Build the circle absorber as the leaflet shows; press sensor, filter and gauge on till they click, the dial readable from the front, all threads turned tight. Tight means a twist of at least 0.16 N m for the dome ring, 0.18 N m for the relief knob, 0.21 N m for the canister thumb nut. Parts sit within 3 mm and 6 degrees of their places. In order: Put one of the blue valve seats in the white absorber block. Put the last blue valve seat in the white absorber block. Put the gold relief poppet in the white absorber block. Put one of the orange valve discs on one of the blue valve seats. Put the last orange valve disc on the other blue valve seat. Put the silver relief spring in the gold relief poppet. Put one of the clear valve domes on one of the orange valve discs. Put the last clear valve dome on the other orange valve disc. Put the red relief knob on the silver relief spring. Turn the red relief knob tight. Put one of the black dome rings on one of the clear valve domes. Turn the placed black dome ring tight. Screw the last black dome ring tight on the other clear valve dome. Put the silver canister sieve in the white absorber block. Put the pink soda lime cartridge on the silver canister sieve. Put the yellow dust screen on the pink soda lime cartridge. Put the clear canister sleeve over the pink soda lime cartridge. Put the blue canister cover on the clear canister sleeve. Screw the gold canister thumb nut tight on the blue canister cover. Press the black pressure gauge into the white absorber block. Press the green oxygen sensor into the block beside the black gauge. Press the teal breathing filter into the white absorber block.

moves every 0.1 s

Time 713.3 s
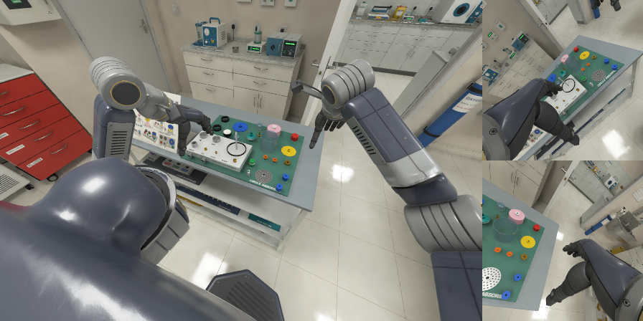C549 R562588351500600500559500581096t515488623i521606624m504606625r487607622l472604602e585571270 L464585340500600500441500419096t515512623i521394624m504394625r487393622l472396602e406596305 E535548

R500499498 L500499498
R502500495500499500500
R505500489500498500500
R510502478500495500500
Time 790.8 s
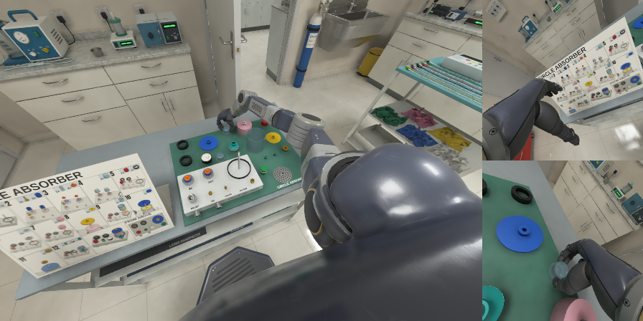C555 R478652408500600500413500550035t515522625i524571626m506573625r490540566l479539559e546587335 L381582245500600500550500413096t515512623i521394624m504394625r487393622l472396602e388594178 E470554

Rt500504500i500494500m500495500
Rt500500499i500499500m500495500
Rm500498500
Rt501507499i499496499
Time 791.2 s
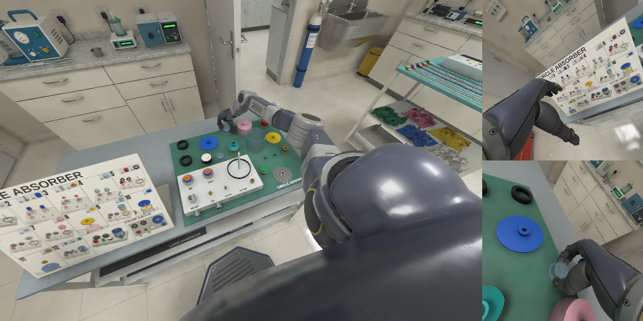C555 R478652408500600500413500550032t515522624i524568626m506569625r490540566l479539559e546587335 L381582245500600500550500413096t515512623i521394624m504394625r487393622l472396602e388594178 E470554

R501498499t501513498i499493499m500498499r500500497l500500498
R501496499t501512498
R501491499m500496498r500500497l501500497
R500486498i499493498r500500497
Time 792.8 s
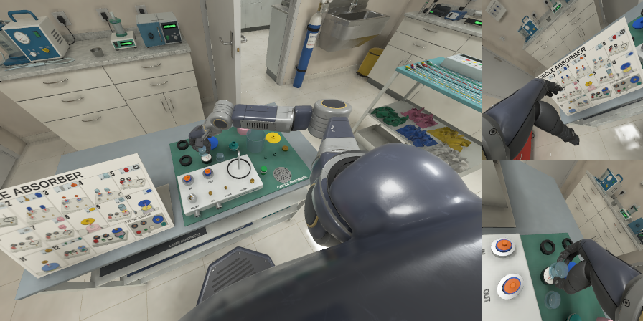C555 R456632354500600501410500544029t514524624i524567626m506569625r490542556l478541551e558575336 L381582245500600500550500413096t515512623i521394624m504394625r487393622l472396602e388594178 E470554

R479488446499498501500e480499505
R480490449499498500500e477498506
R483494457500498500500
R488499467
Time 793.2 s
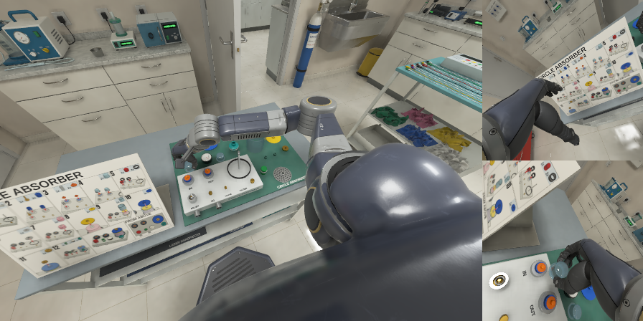C555 R448628334500600500409500541029t514524624i524567626m506569625r490542556l478541551e549575338 L381582245500600500550500413096t515512623i521394624m504394625r487393622l472396602e388594178 E470554

R494505480499499500500
R498508491
R500507498
R501504499
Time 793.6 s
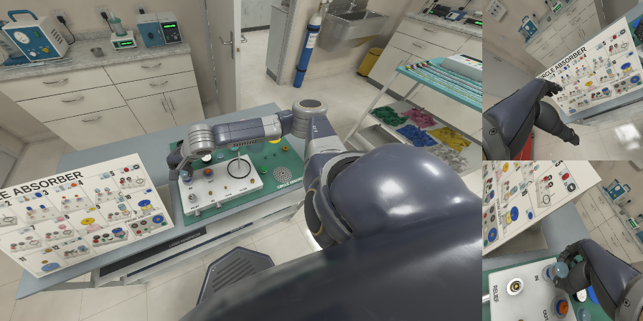C555 R445631327500600500408500540029t514524624i524567626m506569625r490542556l478541551e545577338 L381582245500600500550500413096t515512623i521394624m504394625r487393622l472396602e388594178 E470554

hold
hold
hold
R500504500501500500500
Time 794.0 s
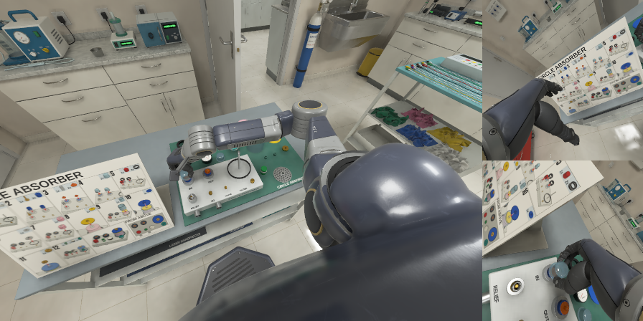C555 R445631327500600500408500540029t514524624i524567626m506569625r490542556l478541551e545578338 L381582245500600500550500413096t515512623i521394624m504394625r487393622l472396602e388594178 E470554

R499508500501501500500
R500510500
R501509500
R501507500
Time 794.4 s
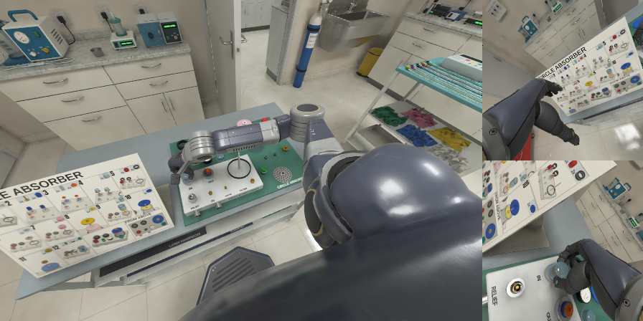C555 R444635327500600500409500541029t514524624i524567626m506569625r490542556l478541551e545580338 L381582245500600500550500413096t515512623i521394624m504394625r487393622l472396602e388594178 E470554

R501504500
R501502500
hold
hold
hold
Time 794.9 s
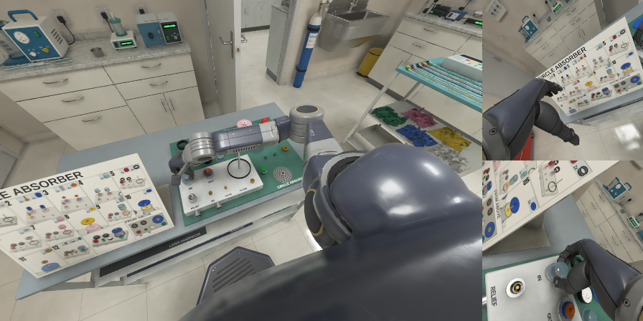C555 R444636327500600500409500541029t514524624i524567626m506569625r490542556l478541551e545581337 L381582245500600500550500413096t515512623i521394624m504394625r487393622l472396602e388594178 E470554

R501501499
R501503499
hold
Rt503513497r500501500
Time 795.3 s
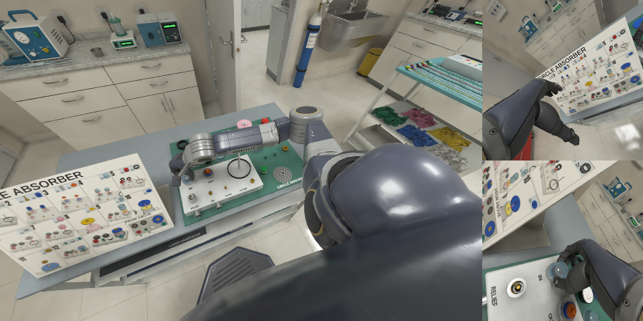C555 R444637327500600500409500541029t514524624i524567626m506569625r490543556l478541551e545582337 L381582245500600500550500413096t515512623i521394624m504394625r487393622l472396602e388594178 E470554

hold
hold
Rt500507499i499496499m500498499
R501500500t499500500i500499500m500500501r500499500
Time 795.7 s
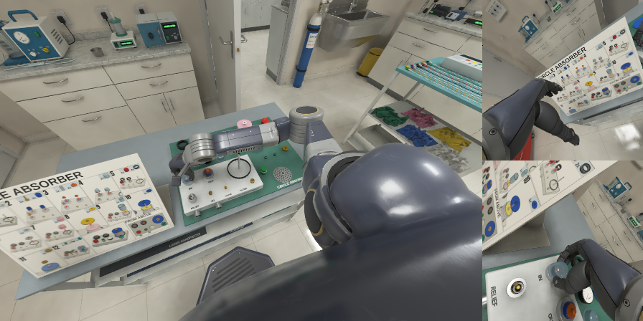C555 R444637327500600500409500541030t515523624i524568626m506569625r490543556l478541551e545582337 L381582245500600500550500413096t515512623i521394624m504394625r487393622l472396602e388594178 E470554

Rt499499500i500501500m500502500
Rt500498500i500503500m500503500
R502493499t500497500i500504500m500504500e499493502
R503487501t500501500i500499500m500499500
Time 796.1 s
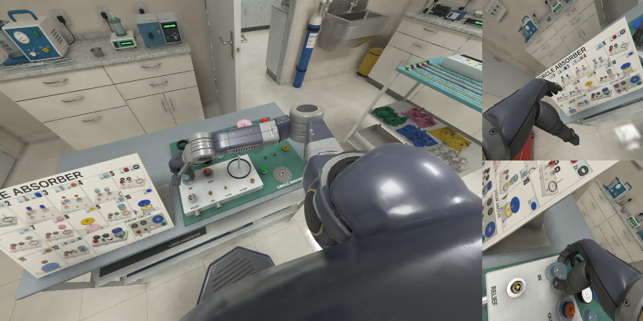C555 R444636327500600501409500541036t515521625i524571626m506572625r490542556l478541551e545581337 L381582245500600500550500413096t515512623i521394624m504394625r487393622l472396602e388594178 E470554

R508484508500501500500t500493500i500509500m500507500r500500503l500500502
R515486517500503500500t500494500r500499504l500499503
R524493529500505500500r500497504l501498506
R532501538500506500500r500499505e534494494
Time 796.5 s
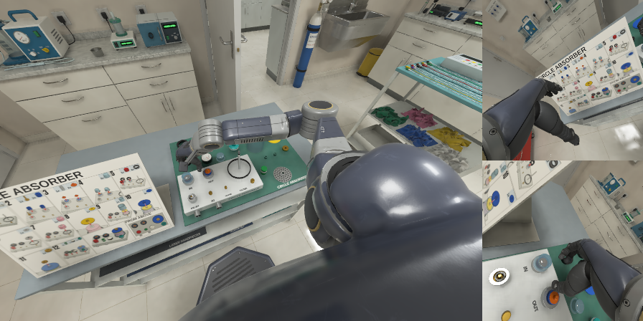C555 R452631337500600501411500546049t515515625i524579626m506579625r490540561l478540556e552577337 L381582245500600500550500413096t515512623i521394624m504394625r487393622l472396602e388594178 E470554

R537505544500507500500r500500504l500500503e536495491
R538506546500508500500i500499500r500501503l500500502e534498489
R536508543499508500500r500500502l500500502e529500489
R532511538500506500500r500500502e522502490
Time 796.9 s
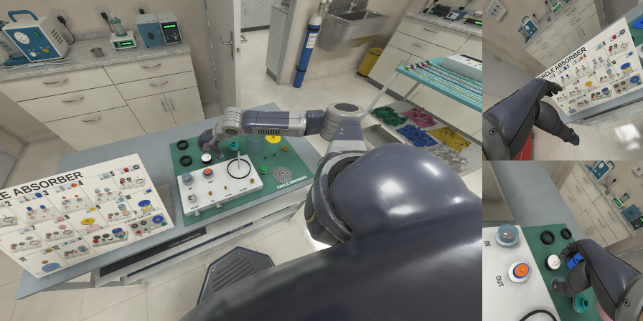C555 R468635356500600500417500556049t515515625i524579626m506579625r490540565l478539559e566576333 L381582245500600500550500413096t515512623i521394624m504394625r487393622l472396602e388594178 E470554

R524516528500504500500e514506492
R515520517500503500500e507509494
R507519508e500510497
R503516502e499508498
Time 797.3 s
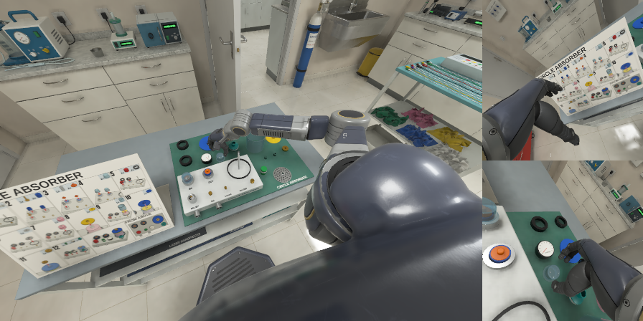C555 R473643363500600500419500559049t515515625i524578626m506579625r490541566l478539559e571580330 L381582245500600500550500413096t515512623i521394624m504394625r487393622l472396602e388594178 E470554

R501508500
hold
hold
R500506499500501500500i500499500
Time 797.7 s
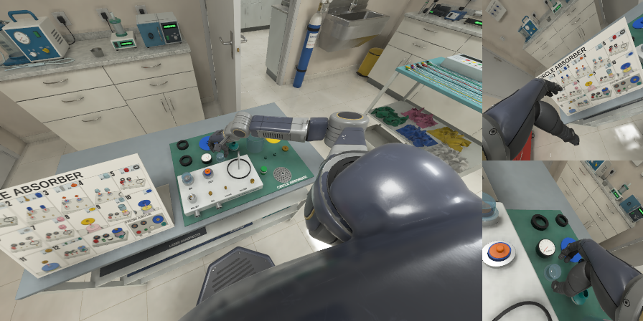C555 R473645363500600500419500559049t515515625i524578626m506579625r490541566l478539559e570581329 L381582245500600500550500413096t515512623i521394624m504394625r487393622l472396602e388594178 E470554

R500512500t501505500i500497500m500498500
R500515500t500502500i500499500
R500514499t501505499i500497499m500498499
R500509499t500503500i500495500m500497500
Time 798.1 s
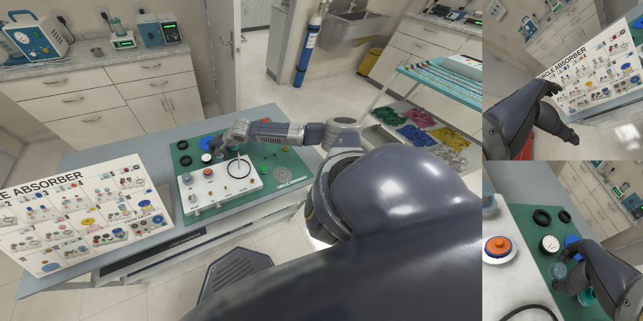C555 R473651363500600500419500559042t515519624i524575625m506576625r490541566l478539559e569585329 L381582245500600500550500413096t515512623i521394624m504394625r487393622l472396602e388594178 E470554

R501504499t500504500i500494500m500496501
Rt500503500i500495500m500496501
R501500500t500504500i500494500m500495500
Rt500504500i500494500m500494500
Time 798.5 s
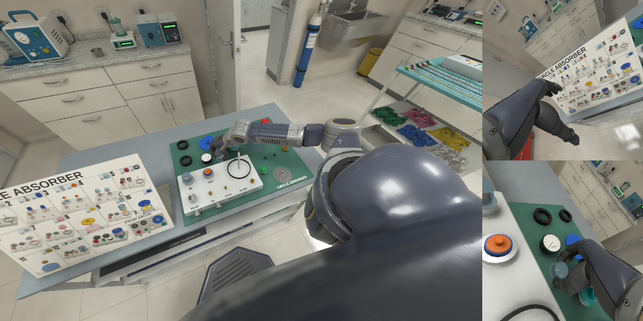C555 R473652363500600500419500559033t515522624i524569626m506571625r490541566l478539559e569585328 L381582245500600500550500413096t515512623i521394624m504394625r487393622l472396602e388594178 E470554

Rt500499500i500499500m500495500
Rm500495500
Rm500494500
R501498499t500506499i499495499m500499499
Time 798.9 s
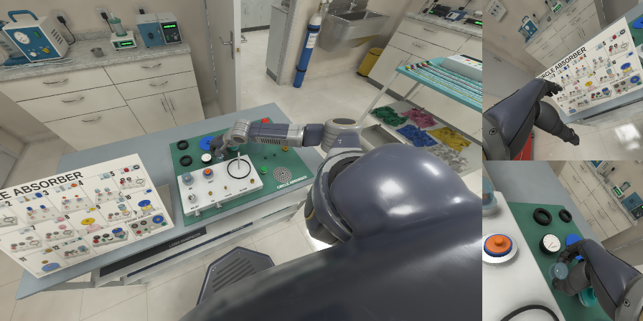C555 R473652363500600500419500559032t515520624i524568626m506566626r490541566l478539559e569585328 L381582245500600500550500413096t515512623i521394624m504394625r487393622l472396602e388594178 E470554

R501497499t500512498i499493499m500498498r500500498l501500498
R501492499t500509499i500496499m500500499r500500497
R500486498t501508499i500496499m500498499l501500497
R499477495501499500500t501509499i499495499m500496499r500500497e502486504
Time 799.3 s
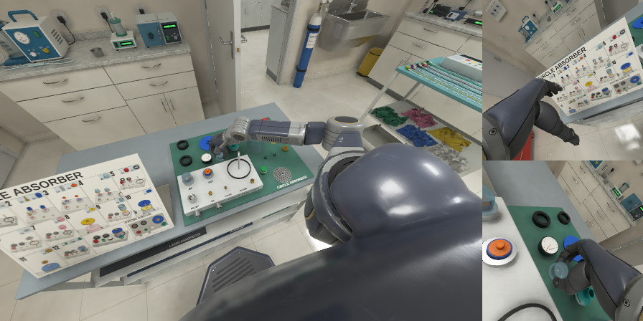C555 R473648363500600500419500559030t515523624i524567626m506567625r490540563l479539557e570584329 L381582245500600500550500413096t515512623i521394624m504394625r487393622l472396602e388594178 E470554

R497468488500498500500i499494499r500500497l500500498e503482505
R492466475500495500500t501510498l500500498e500484505
R487469462500492500500r500500497l500501498e498487505
R485475456500491500500l501501498e494489506
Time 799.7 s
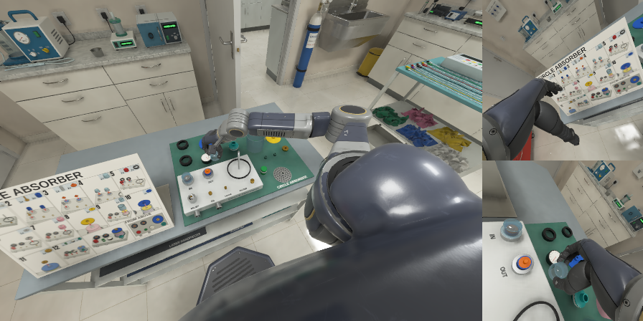C555 R469635353500600500415500553029t515523624i524567626m506567625r490540560l479540554e570577331 L381582245500600500550500413096t515512623i521394624m504394625r487393622l472396602e388594178 E470554

R486481455500491500500t501512497i499493498m500495498r500501497l500501498e491492506
R488487462500492500500t501513497i499492498l500501498e490494506
R491493472499494500500
R495500484499496500500r500501499l500501498
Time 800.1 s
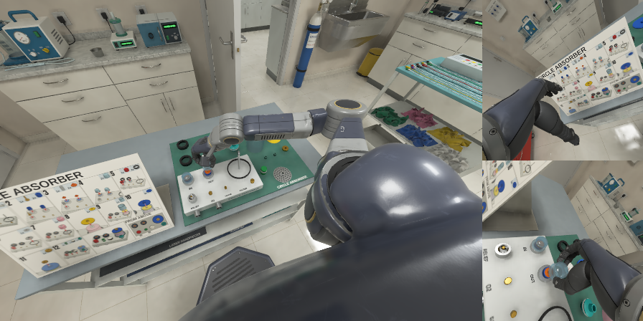C555 R464629336500600500409500542029t515523624i524567626m506567625r490541557l478541552e566574333 L381582245500600500550500413096t515512623i521394624m504394625r487393622l472396602e388594178 E470554

R498505493
R500505497
R501503498r499501499
hold
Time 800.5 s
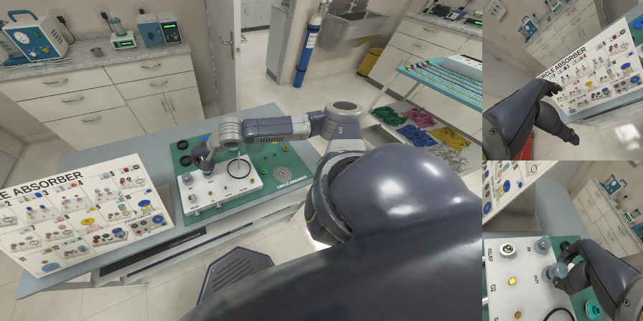C555 R463631335500600500409500541029t515523624i524567626m506567625r490542556l478542551e566576333 L381582245500600500550500413096t515512623i521394624m504394625r487393622l472396602e388594178 E470554

hold
hold
R501501501498500501500
R501502502496499503500
R502504501496499503500
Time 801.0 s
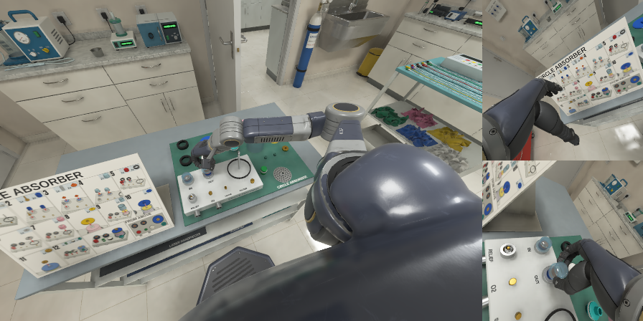C555 R463632335498600497409500541029t515523624i524567626m506567625r490543556l478542550e567577332 L381582245500600500550500413096t515512623i521394624m504394625r487393622l472396602e388594178 E470554

R502507500497500502500
R501508500
R500508500
R501506499
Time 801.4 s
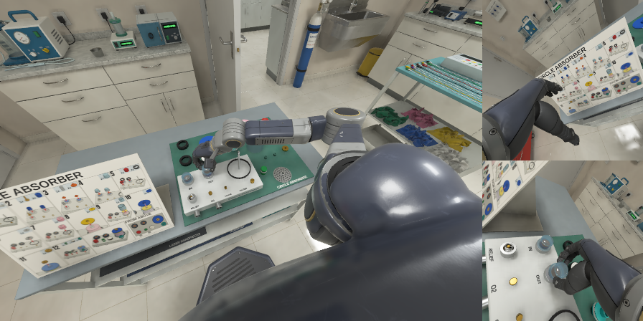C555 R463635335496600494409499541029t515523624i524567626m506567625r490543556l478542550e568579331 L381582245500600500550500413096t515512623i521394624m504394625r487393622l472396602e388594178 E470554

R501503499
R501502500
R501502500
hold
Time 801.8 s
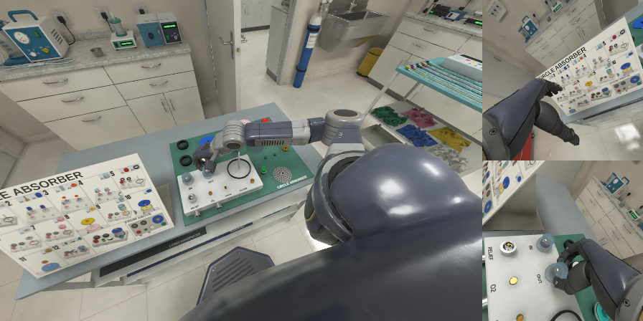C555 R463636335497600494409499541029t515523624i524567626m506567625r490543556l478542550e568580331 L381582245500600500550500413096t515512623i521394624m504394625r487393622l472396602e388594178 E470554

Rt502513498i498492498
hold
hold
R501501499
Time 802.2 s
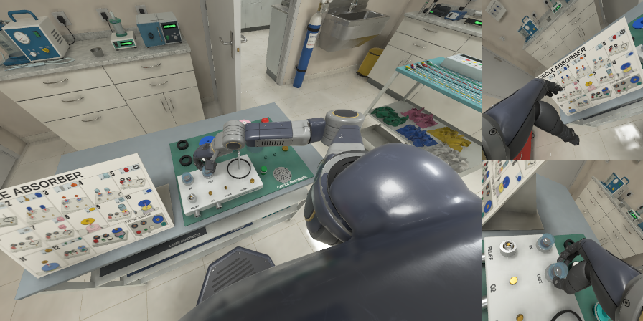C555 R463637335497600494409499541029t515523625i524567626m506567625r490543556l478542550e568580331 L381582245500600500550500413096t515512623i521394624m504394625r487393622l472396602e388594178 E470554

R500503499
hold
hold
hold
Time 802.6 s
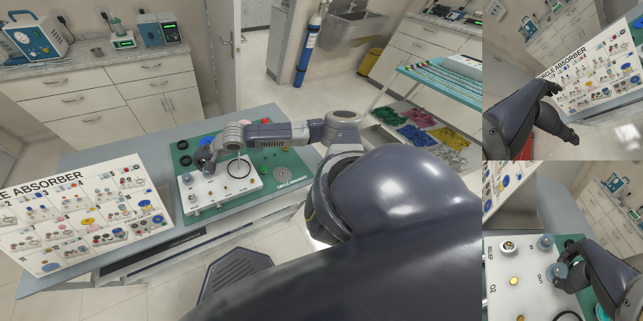C555 R463637335497600494409499541029t515523625i524567626m506567625r490543556l478542550e568581331 L381582245500600500550500413096t515512623i521394624m504394625r487393622l472396602e388594178 E470554

R501500499t501507499i500496499m500498500
Rt500500499i500499500m500499500
Rt500499500i500502500m500501500
R501499500t500498500i499503500m500503500
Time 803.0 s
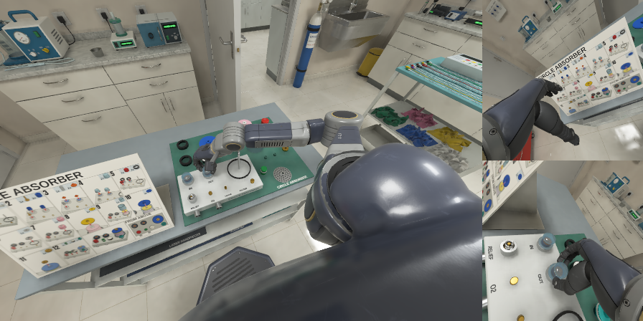C555 R463638335497600494409499541032t515521624i524568626m506567625r490543556l478542550e568581331 L381582245500600500550500413096t515512623i521394624m504394625r487393622l472396602e388594178 E470554

R501493500t500497500i500504500m500504500
R503486502t501500500i500501500m500501500
R509481509500502500500t500493500i500509500m500508500r500500503l500499503e509486500
R517480520501504500500t500492500i500511500m500511500r500499504e514483497
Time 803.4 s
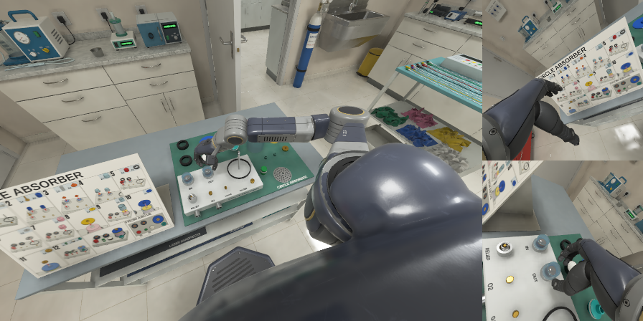C555 R466632338496600495410499543043t516517625i524575626m506574626r490542558l478541552e570578331 L381583245500600500550500413096t515512623i521394624m504394625r487393622l472396602e389594178 E470554

R526485533501506500500t499493500r500498507l501498506e521486492
R534490543501509500500t500497500l500499503e524490488
R538493548501510499500r500501503l501498503e521492488
R538493549501510499500r500500502l501499503e518493489
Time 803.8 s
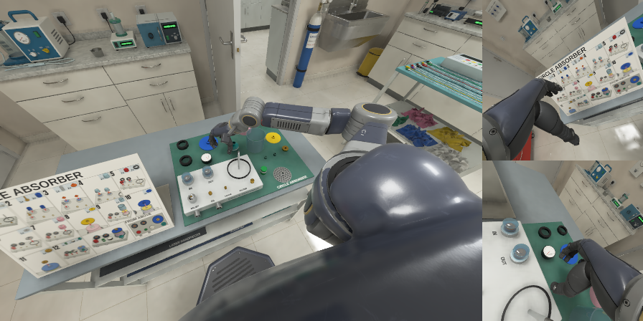C555 R480627357497600497416499554055t515512625i524582626m506581625r490541563l478539557e579572326 L381582245500600500550500413096t515512623i521394624m504394625r487393622l472396602e388594178 E470554

R538494549500510499500r500500502e515495490
R538495548501510499500e511497492
R537497548501510499500r500499501l500500501e508499494
R537500549501510499500r500499501e504499497
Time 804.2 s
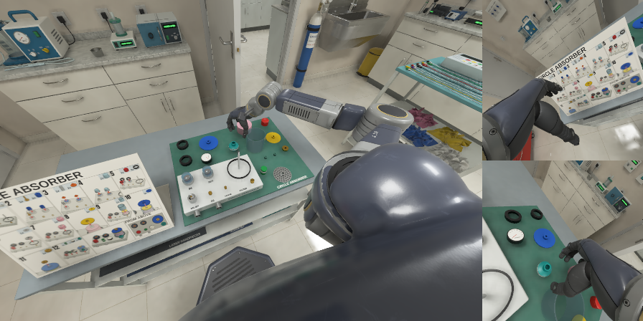C555 R497626379497600497425500566055t515512625i524582626m506581625r490540565l479539559e584571323 L381582245500600500550500413096t515512623i521394624m504394625r487393622l472396602e388594178 E470554

R538502549501510499500e501501499
R538503549501510499500e498503501
R537506548501510499500e494504504
R537507548501510499500e490504507
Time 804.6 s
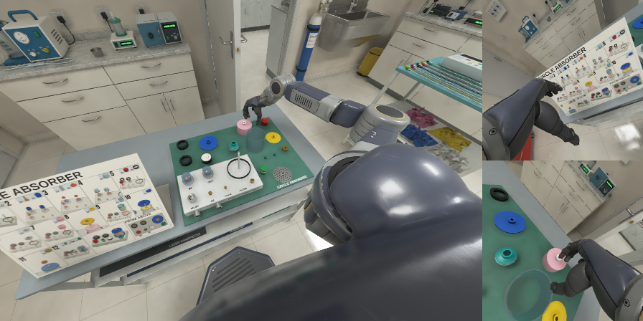C555 R513628401498600499436500577055t515512625i524582626m506581625r490540566l479539559e583572323 L381582245500600500550500413096t515512623i521394624m504394625r487393622l472396602e388594178 E470554

R537509548501510499500e486506509
R536510546501509499500e482507511
R530513539502508499500e481508511
R524518531502507499500e480509511
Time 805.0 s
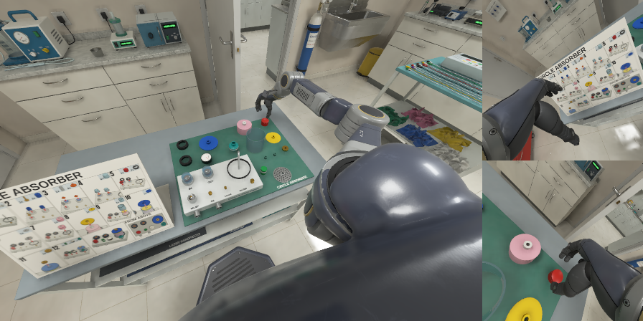C555 R528633420499600500447500585055t515512625i524582626m506581625r490540566l479539559e576575327 L381582245500600500550500413096t515512623i521394624m504394625r487393622l472396602e388594178 E470554

R516523521501505499500
R510524513
R505521506501501500500
R502516501
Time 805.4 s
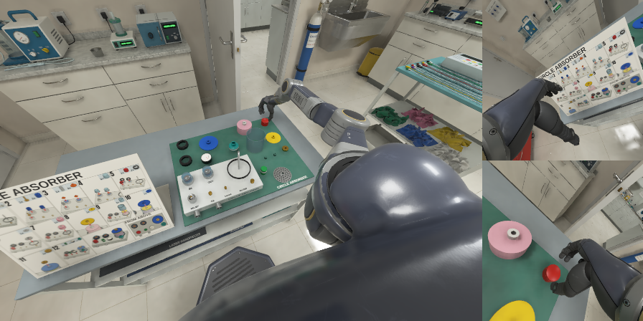C555 R532643425499600500450500586055t515512625i524582626m506581625r490540566l479539559e569580330 L381582245500600500550500413096t515512623i521394624m504394625r487393622l472396602e388594178 E470554

R501509499
R500502499
hold
hold
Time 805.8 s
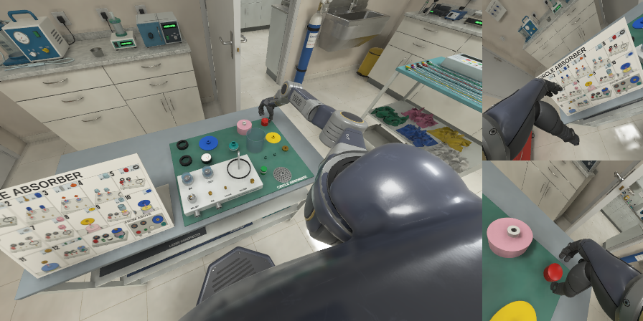C555 R532645425500600500450499586055t515512625i524582626m506581625r490540566l479539559e569581330 L381582245500600500550500413096t515512623i521394624m504394625r487393622l472396602e388594178 E470554

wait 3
R500498498
hold
R500499499
hold
hold
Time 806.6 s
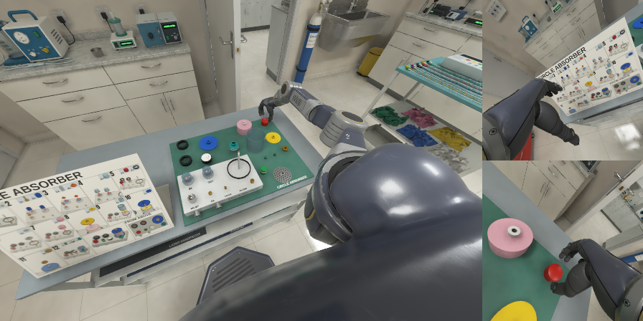C555 R532645425500600500450499586055t515512625i524582626m506581625r490540566l479539559e569581330 L381582245500600500550500413096t515512623i521394624m504394625r487393622l472396602e388594178 E470554

R500505499t500503500i500499500m500498500
R500511499t500508499i500496499m500496499r500500499l500501499
R500514499499501500500t500503500i500499500m500499500r500501500l501500500
R500513499t500507499i500496499m500496499r500501498l501500499
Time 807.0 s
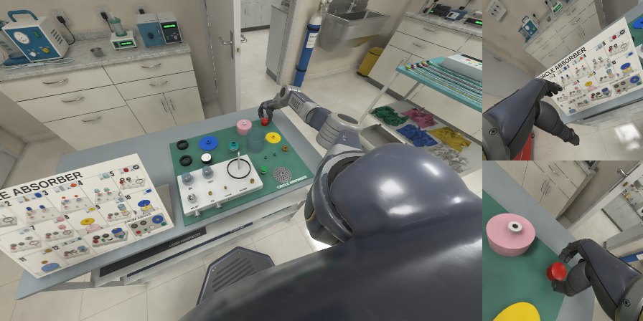C555 R532650425500600499451500587048t515517624i524580625m506579625r490540565l479539559e567583330 L381582245500600500550500413096t515512623i521394624m504394625r487393622l472396602e388594178 E470554

R501508499500500499500t499503500i500495500m500495500r500500501l500500501
R500504499t499504500
Rt500503500i500496500m500496500l500500501
Rt500503500i500495500m500496500
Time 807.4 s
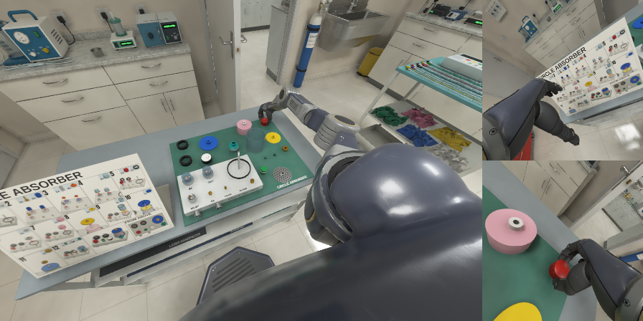C555 R532652425501600500450501587039t515520624i524574625m506574625r490540566l478539560e566585330 L381582245500600500550500413096t515512623i521394624m504394625r487393622l472396602e388594178 E470554

Rt500499500m500501500
Rt500501500i500501500m501500500
Rt501507499i500499500m500498500r500500499l500500499
Rt501512498i499497499m500495499r500500497l501500497
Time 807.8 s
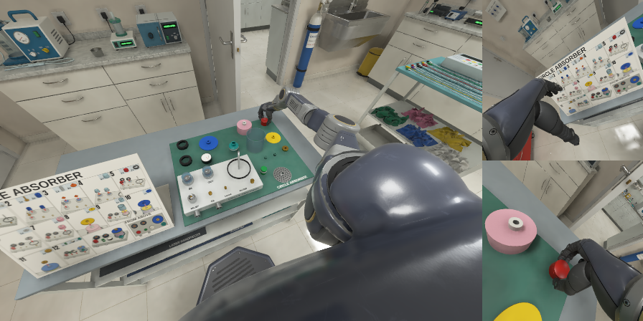C555 R532652425501600500450501587037t515521624i524573625m506573625r490540566l478539559e566585330 L381582245500600500550500413096t515512623i521394624m504394625r487393622l472396602e388594178 E470554

Rt501508499m500496499
Rt500508498i499495499m500495498r500500497l501501497
R501498499m500495499r500500497l501500497
R501496499t500509499m500495499r500500497l500500498
